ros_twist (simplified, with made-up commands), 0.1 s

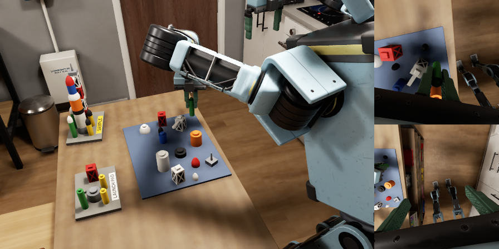R 432 2 344, 0 0 -100, 0 -100 0, 110. L 516 245 102, 1 1 -100, -62 -79 -1, 18. Base. Camera -395 772 768, 71 -39 -58, -52 -85 -6

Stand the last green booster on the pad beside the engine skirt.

right_twist: {linear: {x: 0.000, y: 0.000, z: 0.000}, angular: {x: 0.00, y: 0.00, z: 0.00}}
right_gripper: {position: 0.110}
left_twist: {linear: {x: -0.040, y: 0.176, z: 0.113}, angular: {x: -0.02, y: 0.02, z: 0.17}}
left_gripper: {position: 0.000}
cmd_vel: {linear: {x: 0.000, y: 0.000}, angular: {z: 0.00}}
